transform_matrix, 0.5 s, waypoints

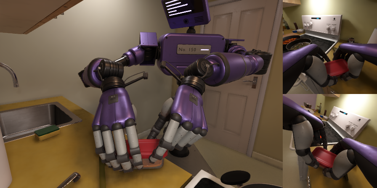R 875 -462 879, 8 26 -96, 100 -4 7, 64, tips 27 36 217, 37 127 219, 7 126 219, -21 122 213, -48 125 191. L 876 -403 915, -3 -54 -84, -100 5 0, 54, tips 25 -27 218, 26 -137 219, 11 -79 110, -18 -75 98, -39 -73 89. Camera 1325 -475 1206, -97 6 -24, 6 100 1
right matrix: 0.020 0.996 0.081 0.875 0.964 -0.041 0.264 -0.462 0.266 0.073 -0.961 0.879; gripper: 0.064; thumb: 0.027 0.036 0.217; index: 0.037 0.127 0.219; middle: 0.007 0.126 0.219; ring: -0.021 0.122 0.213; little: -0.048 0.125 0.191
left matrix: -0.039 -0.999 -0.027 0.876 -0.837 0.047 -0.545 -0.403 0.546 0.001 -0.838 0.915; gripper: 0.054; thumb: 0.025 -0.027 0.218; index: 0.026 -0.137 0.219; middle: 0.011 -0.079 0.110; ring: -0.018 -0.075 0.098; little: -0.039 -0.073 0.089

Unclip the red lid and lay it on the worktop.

right matrix: 0.031 0.997 0.074 0.875 0.965 -0.049 0.256 -0.464 0.259 0.064 -0.964 0.876; gripper: 0.050; thumb: 0.031 0.072 0.209; index: 0.036 0.106 0.215; middle: 0.007 0.115 0.216; ring: -0.022 0.122 0.213
left matrix: -0.041 -0.999 -0.027 0.876 -0.836 0.049 -0.546 -0.403 0.546 0.000 -0.837 0.928; gripper: 0.039; thumb: 0.028 -0.065 0.211; index: 0.030 -0.099 0.211; middle: 0.011 -0.078 0.110; ring: -0.018 -0.076 0.097; little: -0.038 -0.073 0.089
